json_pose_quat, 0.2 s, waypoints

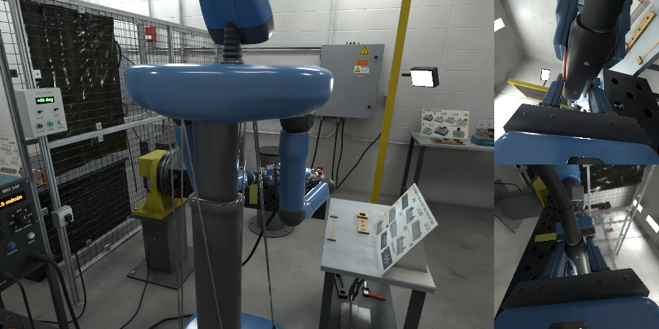R 476 -125 250, 40 91 -7, 0 8 100, 39. L 550 -127 249, 41 -91 8, 0 -9 -100, 46. Base. Camera -937 -372 791, 90 29 -31, 31 -95 1
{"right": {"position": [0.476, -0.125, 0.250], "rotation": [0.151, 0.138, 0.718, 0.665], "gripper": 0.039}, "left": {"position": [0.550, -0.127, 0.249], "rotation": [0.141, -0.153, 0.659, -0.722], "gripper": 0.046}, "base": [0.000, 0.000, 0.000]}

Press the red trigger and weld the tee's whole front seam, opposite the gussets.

{"right": {"position": [0.475, -0.125, 0.253], "rotation": [0.151, 0.137, 0.713, 0.671], "gripper": 0.029}, "left": {"position": [0.549, -0.129, 0.249], "rotation": [0.143, -0.154, 0.660, -0.721], "gripper": 0.037}}
